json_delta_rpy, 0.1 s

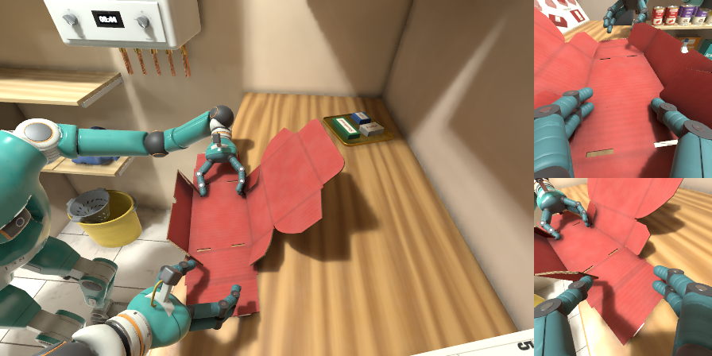R 734 -106 53, 32 77 -55, 91 -41 -3, 84, tips 0 -51 146, 12 50 147, -12 50 147. L 677 156 20, 19 -88 -43, -98 -17 -10, 80, tips 0 48 145, 12 -49 147, -12 -49 147. Base. Camera 862 -304 492, -10 74 -66, 99 14 1

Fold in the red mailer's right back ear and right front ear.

{"right": {"position": {"x": 12.1, "y": 17.1, "z": -1.4}, "rotation": {"roll": -1.2, "pitch": 0.9, "yaw": -5.4}, "grip": 0.68}, "left": {"grip": 0.66}}
